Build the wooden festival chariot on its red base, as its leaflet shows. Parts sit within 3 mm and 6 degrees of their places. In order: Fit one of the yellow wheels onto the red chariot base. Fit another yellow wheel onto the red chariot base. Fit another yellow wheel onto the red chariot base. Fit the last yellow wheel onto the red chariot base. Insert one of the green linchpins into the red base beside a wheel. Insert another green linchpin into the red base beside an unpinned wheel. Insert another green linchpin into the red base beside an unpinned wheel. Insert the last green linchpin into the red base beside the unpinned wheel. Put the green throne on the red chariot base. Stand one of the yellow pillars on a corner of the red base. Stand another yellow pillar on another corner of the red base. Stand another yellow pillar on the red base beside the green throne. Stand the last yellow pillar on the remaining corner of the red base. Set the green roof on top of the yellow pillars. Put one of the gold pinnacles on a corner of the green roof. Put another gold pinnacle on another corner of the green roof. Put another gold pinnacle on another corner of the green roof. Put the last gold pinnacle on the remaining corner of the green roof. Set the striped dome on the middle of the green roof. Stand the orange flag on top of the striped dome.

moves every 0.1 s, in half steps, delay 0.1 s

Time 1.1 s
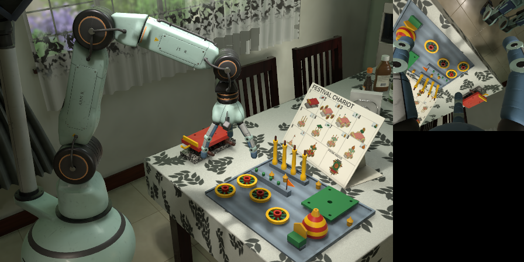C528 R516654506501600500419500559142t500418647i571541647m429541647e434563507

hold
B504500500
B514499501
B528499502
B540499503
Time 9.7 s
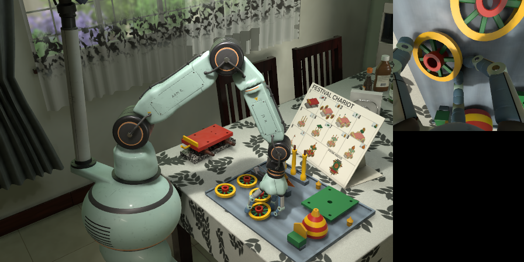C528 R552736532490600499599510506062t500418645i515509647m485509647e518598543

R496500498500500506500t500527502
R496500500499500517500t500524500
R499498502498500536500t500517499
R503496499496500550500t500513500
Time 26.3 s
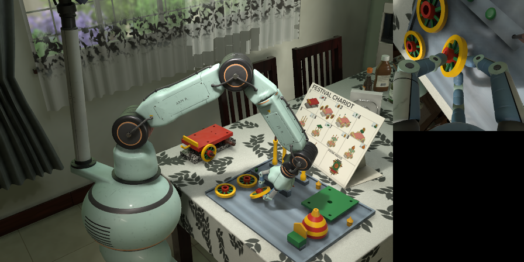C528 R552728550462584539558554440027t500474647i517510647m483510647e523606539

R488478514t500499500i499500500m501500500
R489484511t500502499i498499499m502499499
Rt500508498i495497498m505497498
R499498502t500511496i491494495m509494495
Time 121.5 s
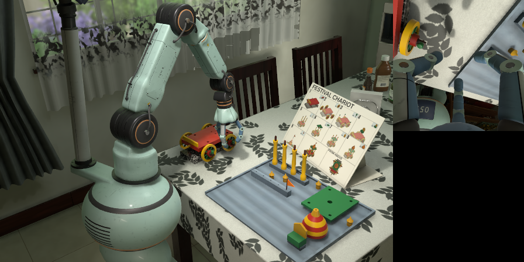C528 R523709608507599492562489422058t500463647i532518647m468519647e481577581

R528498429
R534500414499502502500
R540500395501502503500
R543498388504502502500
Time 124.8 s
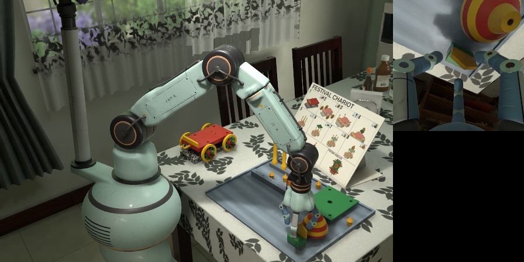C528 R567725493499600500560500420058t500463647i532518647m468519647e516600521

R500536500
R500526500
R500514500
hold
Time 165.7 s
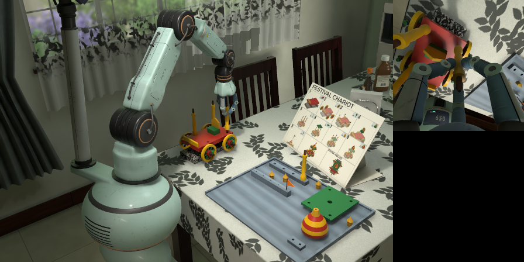C528 R523697655503600504564501423010t500487646i512506647m489506646e479585595

R500516500
R500514500i493496495m505497497
R500512500
R500510500
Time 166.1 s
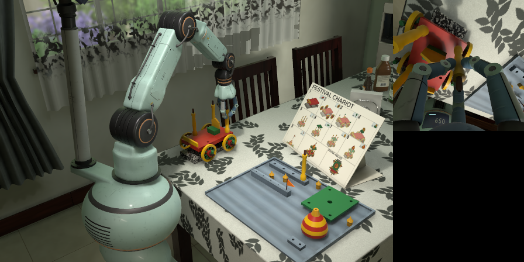C528 R523700655503600504564501423010t500487646i512506646m488506646e480586596

Rt500503499i495497498m504498499
hold
hold
Ri495497497m504498498
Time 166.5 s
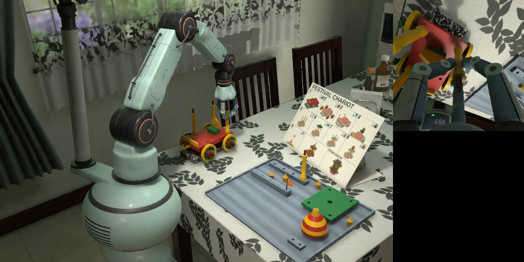C528 R523701655503600504564501423011t500487647i512507647m488507647e480587596

Rt500501499i498499499m502499499
R500502500t500499500i501500500m499500500
Rt500497500i502501500m498501500
Rt500495500i504502500m496502500
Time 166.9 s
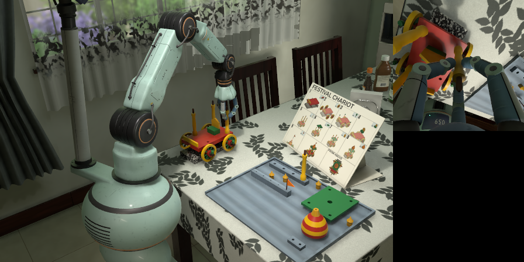C528 R523701655503600504564501423014t500485647i513507647m487507647e480587596

Rt500492500i507504500m493505500
Rt500494500i505504500m494504500
hold
Ri501501500m499501500
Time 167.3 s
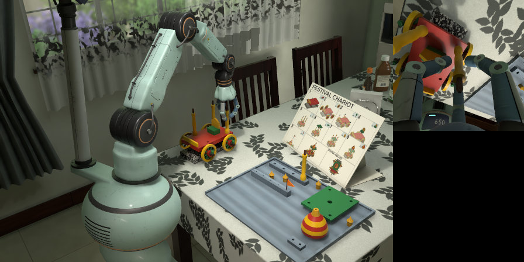C528 R523701655503600504564501423028t500478647i519511647m481511647e480587596

hold
hold
R500488500
R500470500
R500446500
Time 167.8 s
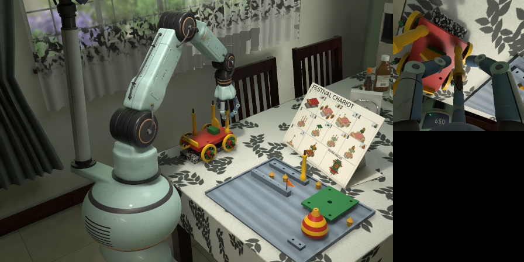C528 R523698655503600504564501423028t500478647i519511647m481511647e480585595

R503430497
R516422483
R533426464
R553434440499502502500
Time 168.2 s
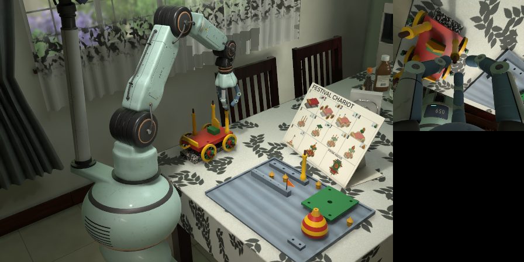C528 R526682651503600504564501423028t500478647i519511647m481511647e477579588

R571448419
R582474408497502501500
R583494405497502501500
R587504402497502501500
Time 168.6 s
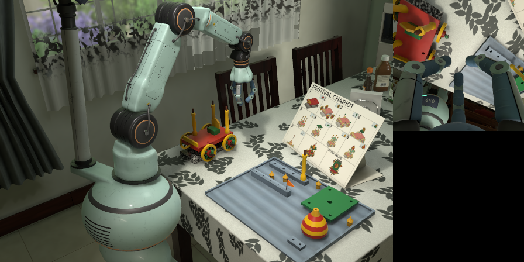C528 R543675632502600503563501422028t500478647i519511647m481511647e481576579

R587504400497502501500
R584504403497504501500
R587506400
R587504402498502499500
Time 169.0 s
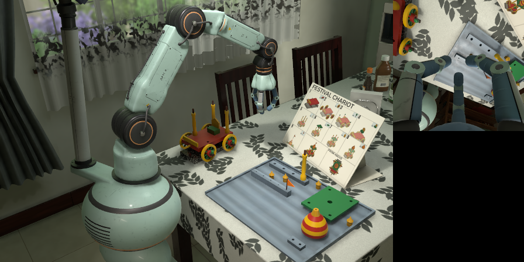C528 R562676610501600502561501421028t500478647i519511647m481511647e491579573

R585506401497502501500
R584512403
R579524410498502499500
R569546423
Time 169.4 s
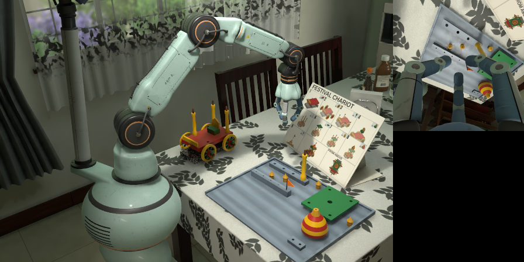C528 R581679588500600502560501420028t500478647i519511647m481511647e503586566

R555566436498502499500
R542576452
R530574465
R517556481
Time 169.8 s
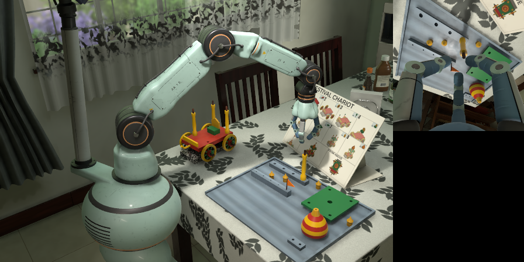C528 R590694577500600501559501419028t500478647i519511647m481511647e513596562

R505536493
R500518500
hold
hold
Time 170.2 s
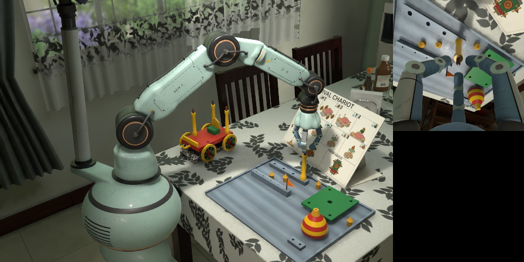C528 R591699576500600501559500419028t500478647i519511647m481511647e515598562

hold
R500508500
R500518500
R500532500
R498544499
